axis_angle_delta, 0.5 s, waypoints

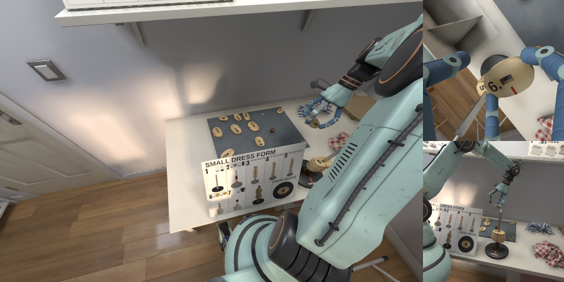R 343 -306 290, -11 35 -93, 29 -89 -37, 67, tips 0 -38 146, 39 20 146, -38 19 147. Base. Camera 42 194 725, 55 -13 -82, -22 -97 0

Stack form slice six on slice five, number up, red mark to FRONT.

position: -6.7 -1.4 5.2; rotation: 0.00 -0.01 -1.00 48.9; gripper: 5.2; thumb: 0.0 0.0 0.0; index: -0.7 -0.2 -0.1; middle: 0.7 -0.1 -0.1
base: 0.0 0.0 0.0
